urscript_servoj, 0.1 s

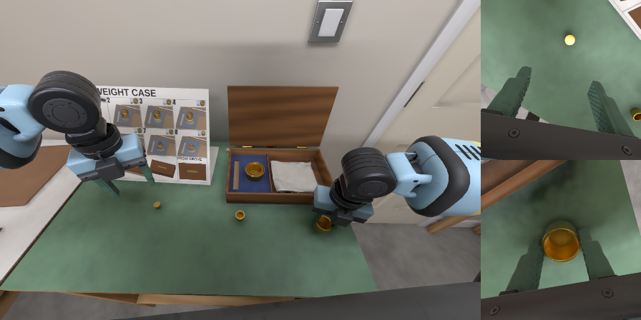R joints 114 61 -102 133 80 -81 93, 365 -248 35, 0 0 -100, -35 -94 0, 41. L joints 124 51 -91 117 98 -93 87, 439 223 151, -1 1 -100, 35 -93 -1, 66. Torso joints 416. Base. Camera 188 -7 483, 68 -6 -73, -8 -100 0
servoj([1.9846, 1.0626, -1.7752, 2.3223, 1.3950, -1.4127, 1.6302]) # right
rq_move(159) # right
servoj([2.1697, 0.8873, -1.5948, 2.0499, 1.7027, -1.6198, 1.5267]) # left
rq_move(101) # left
set_torso([0.416])
set_base([0.000, 0.000, 0.0000])

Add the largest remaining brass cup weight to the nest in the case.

servoj([1.9959, 1.0657, -1.7645, 2.3276, 1.4126, -1.4240, 1.6294]) # right
rq_move(182) # right
